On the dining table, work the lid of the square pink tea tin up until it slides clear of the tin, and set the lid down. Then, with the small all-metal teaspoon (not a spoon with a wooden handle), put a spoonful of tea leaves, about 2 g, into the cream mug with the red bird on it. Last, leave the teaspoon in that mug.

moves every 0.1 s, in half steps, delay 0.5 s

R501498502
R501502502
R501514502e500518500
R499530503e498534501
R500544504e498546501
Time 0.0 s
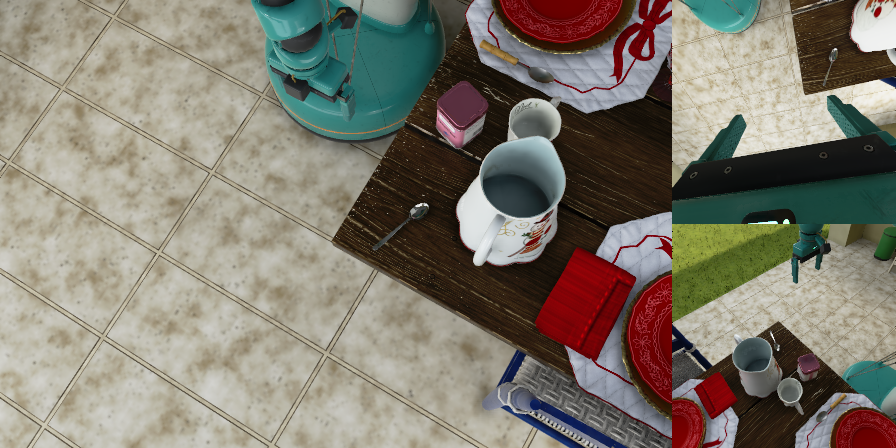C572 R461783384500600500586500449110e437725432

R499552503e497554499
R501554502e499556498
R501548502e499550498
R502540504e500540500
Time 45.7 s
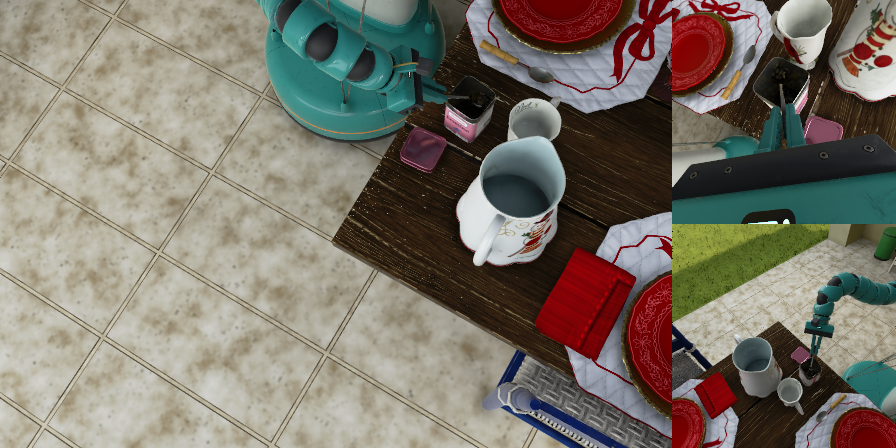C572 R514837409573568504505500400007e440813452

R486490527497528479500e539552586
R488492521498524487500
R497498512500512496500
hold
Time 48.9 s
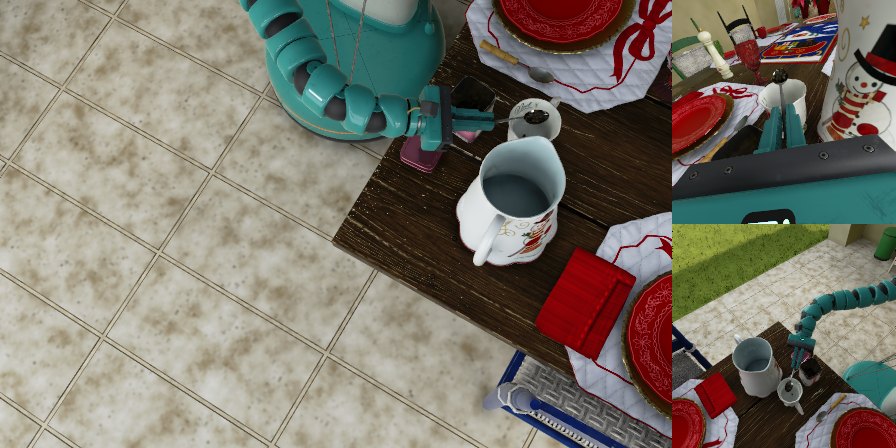C572 R537836394597524502502500400007e441819438

R500486491429482527500
R502488495429480527500
R505488497430480525500
R508490498432478524500
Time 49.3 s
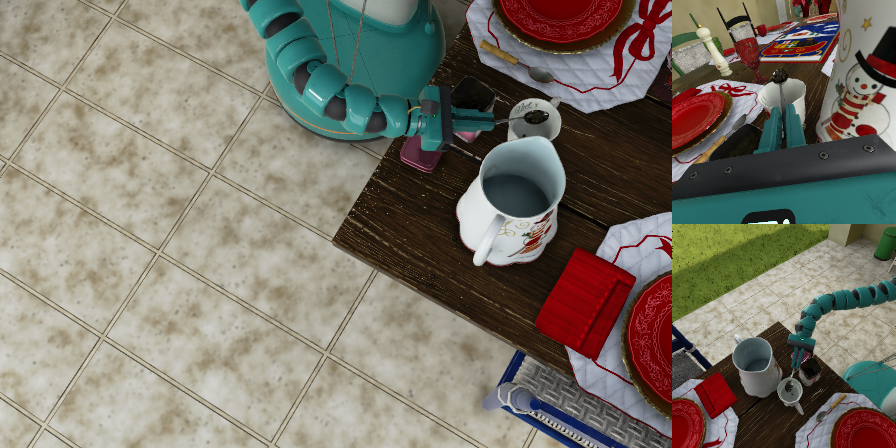C572 R536835393596530501506486401007e442816437

R512490501432476524500
R512490503432474526500
R515488504434472525500
R518492505438468528500
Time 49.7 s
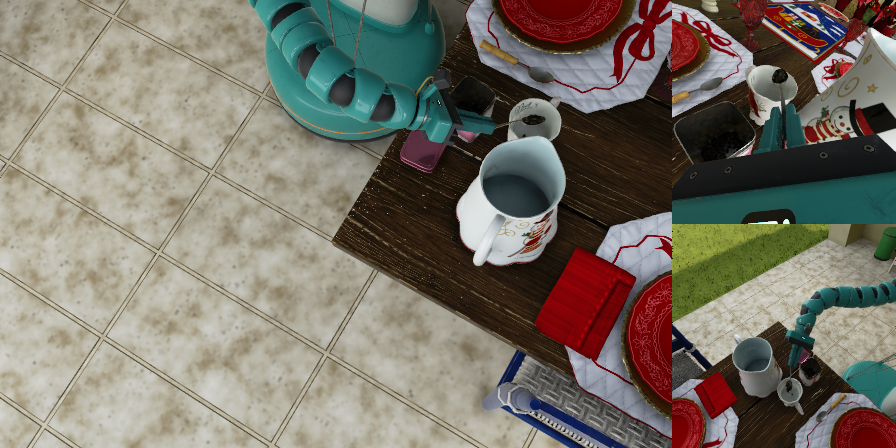C572 R536833391588547494526441423007e448812440

R522492505442464532500
R525490506444460536500e545458501
R528492507447458539500e548452503
R530500512450456535500
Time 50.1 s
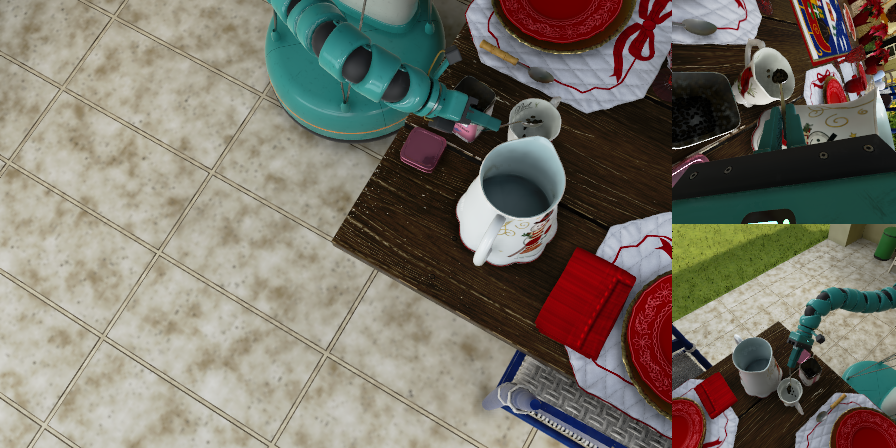C572 R538831391581556483549420467007e455811445

R528502513451452532500
R526504512453448527500
R522512514453444523500
R518512514454440515500
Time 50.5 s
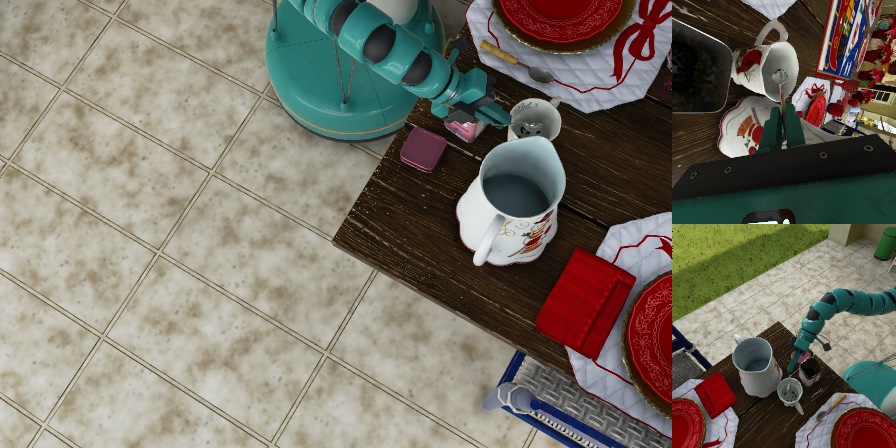C572 R542829391573565478568427511007e462806445

R517518516456438514500
R512520516458438514500
R512522516460442513500
R507516510473464509500
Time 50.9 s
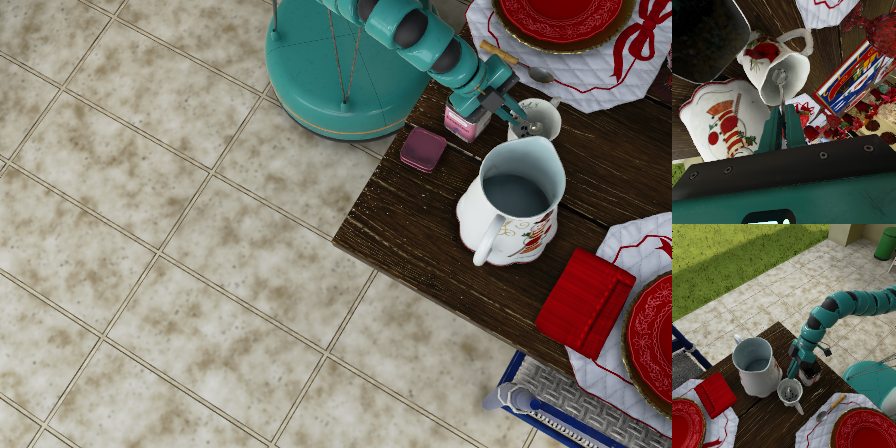C572 R549831393564573478567460563007e470795446

R501514506490486503500
R499512503
R498512501500500500500
hold
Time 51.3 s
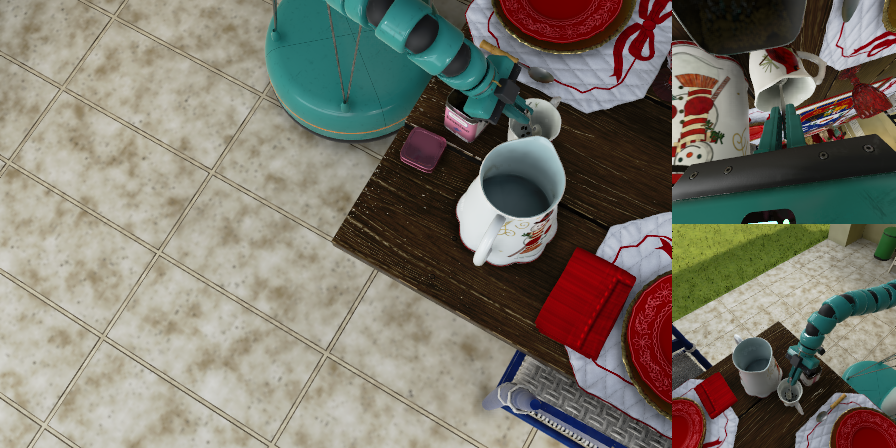C572 R552835396565574483538488592007e470793445

R499502503
hold
hold
hold
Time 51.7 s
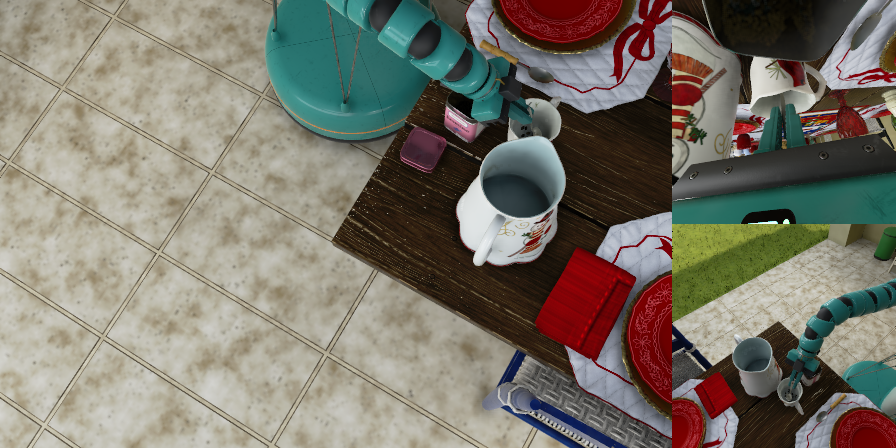C572 R553838397566574485522500598007e470793444

hold
hold
hold
hold
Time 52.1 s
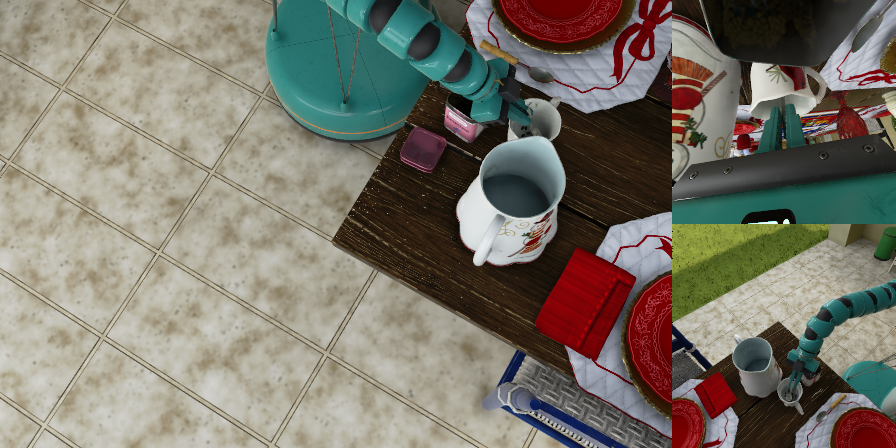C572 R553839397566574485522500598007e470794445

hold
hold
hold
hold
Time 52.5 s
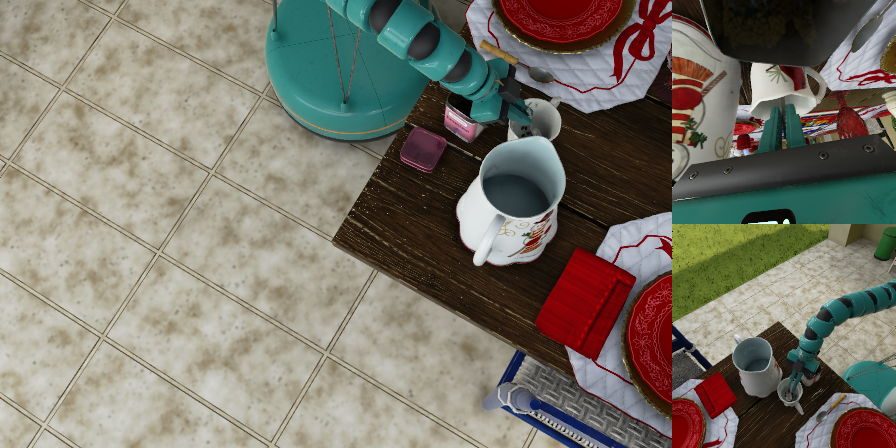C572 R553839397566574485522500598007e470794444

hold
hold
R501498502500500500500
hold
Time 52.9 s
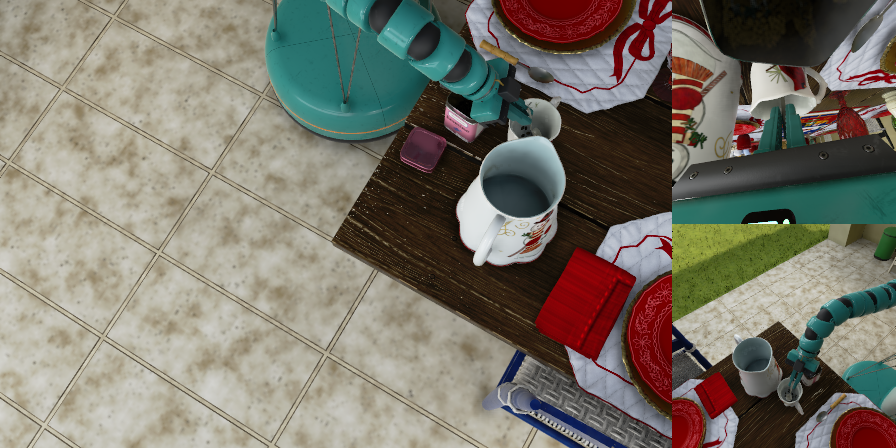C572 R553839397566574485522500598007e470794444

hold
hold
R499498503500500500517
hold
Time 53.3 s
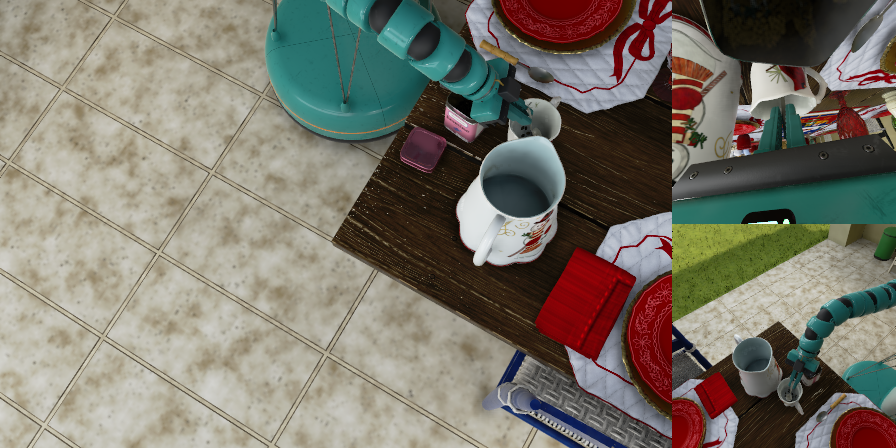C572 R553839397566574485522500598007e470794444

hold
hold
hold
R493488503
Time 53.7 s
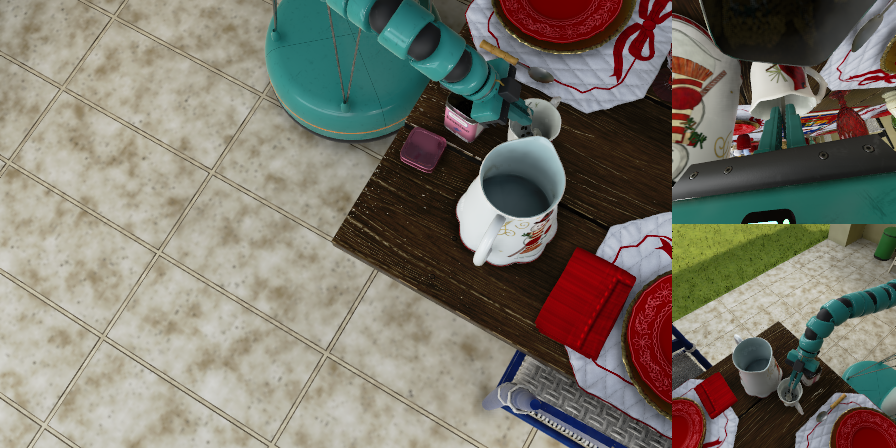C572 R553839397566574485522500598007e470794444

R485472505501500502507
R479458508
R477444509500500500519
R472436511
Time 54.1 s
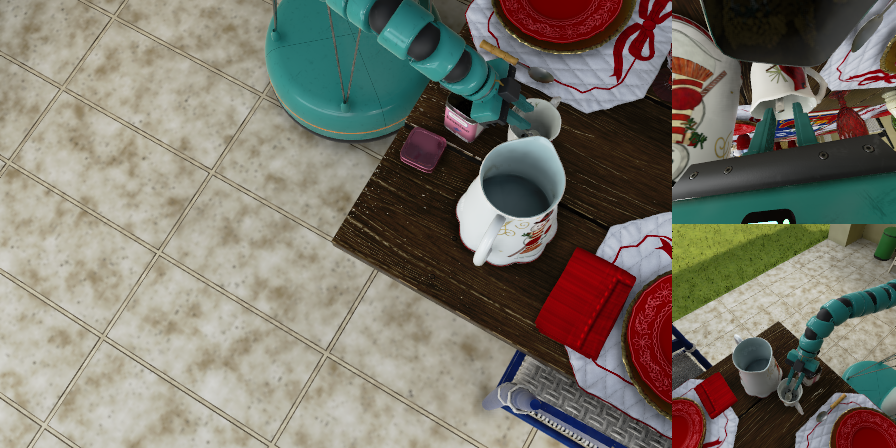C572 R553839397566574485522500598024e470794444

R468426511500500500520
R463424511500500500500
R465420510
R476442509
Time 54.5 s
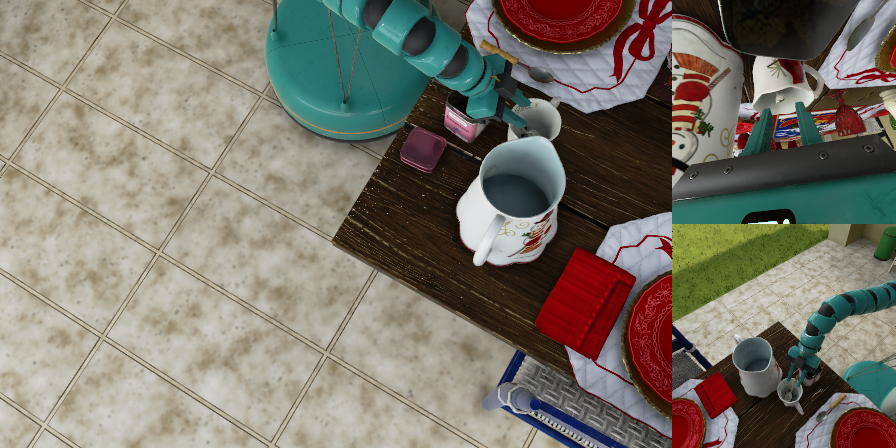C572 R551834397565574485522500597031e468794445

R490474507
hold
hold
hold
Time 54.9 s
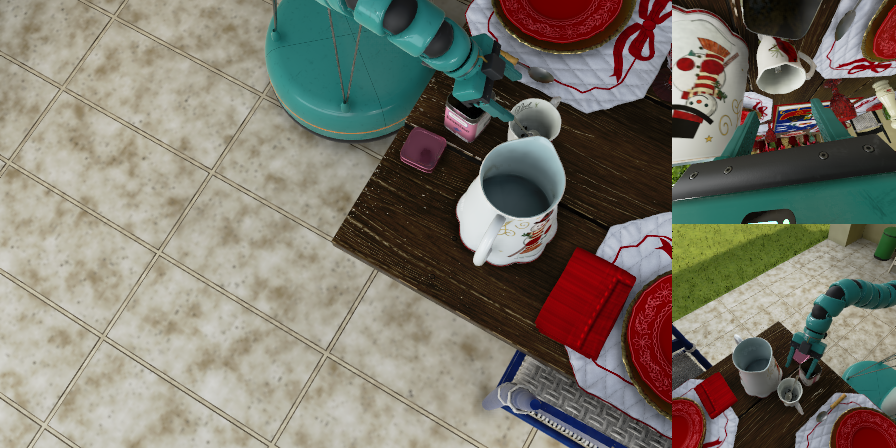C572 R543817399565574484523501597070e463790445

hold
hold
R500498504
hold
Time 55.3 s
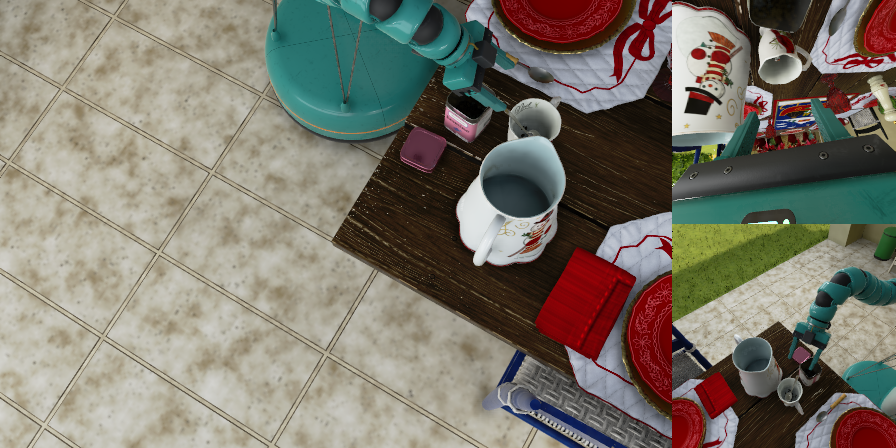C572 R540812400565574485523500597070e463788445

hold
R501498502
hold
hold
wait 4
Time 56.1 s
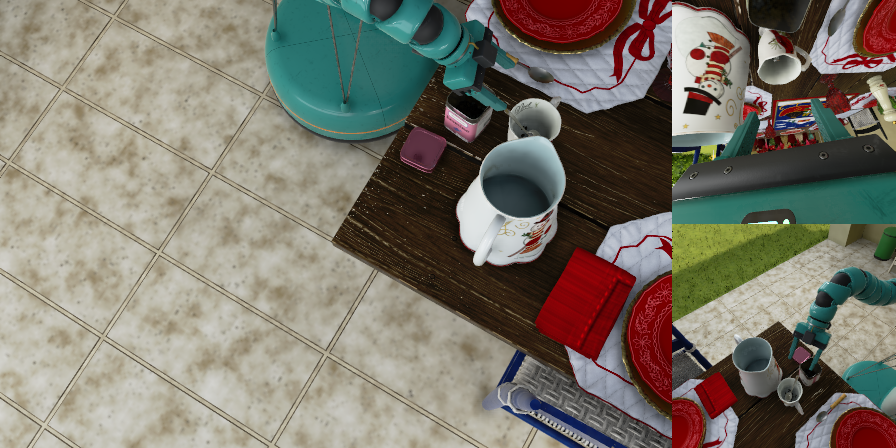C572 R540812400565574485522500597070e463788445

hold
hold
hold
hold
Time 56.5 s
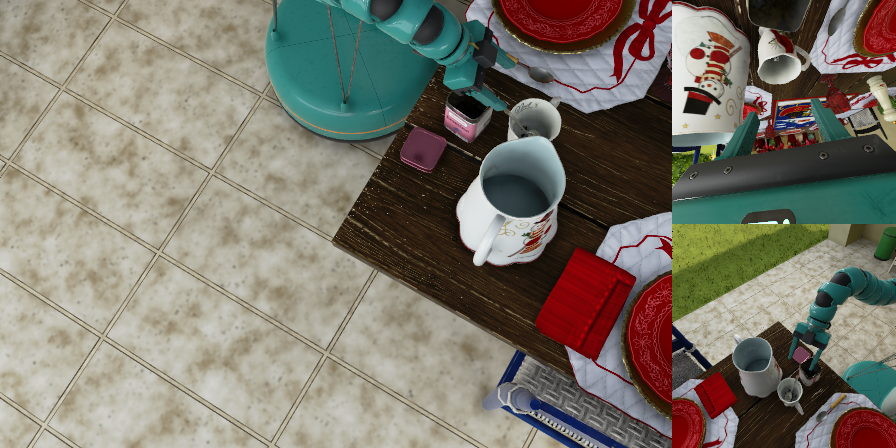C572 R540812400565574485522500597070e463788445

hold
hold
hold
hold
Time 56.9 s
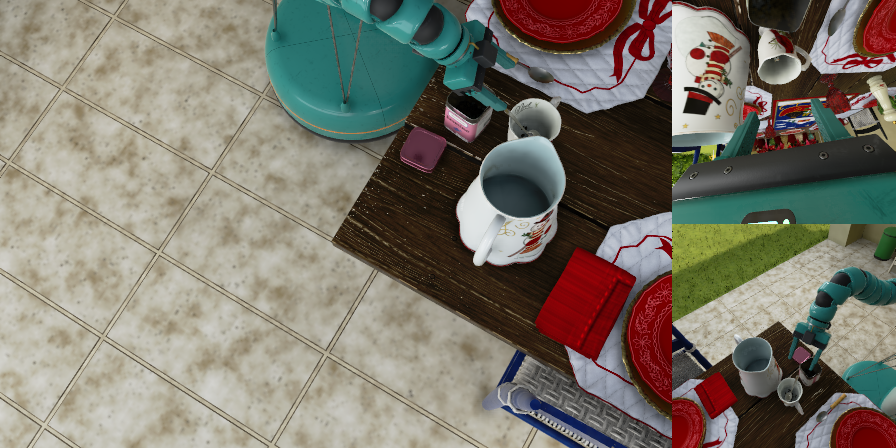C572 R540812400565574485522500597070e463788445

done
